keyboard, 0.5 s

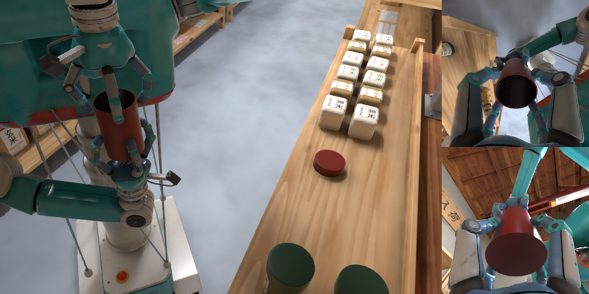R -165 376 438, 0 -100 1, -63 1 77, 60, tips 0 -39 123, 40 0 123, 0 35 122, -34 0 122. L -162 311 438, 0 100 -1, -94 0 -34, 70, tips 0 42 123, 40 0 123, 0 -41 123, -41 0 123. Camera 599, 2 68 73, 100 -3 0

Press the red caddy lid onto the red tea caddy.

R> x15 L> d36 r69 w12 z34 thumb 0 12 0 index 13 0 0 middle 0 -12 0 ring -12 0 0
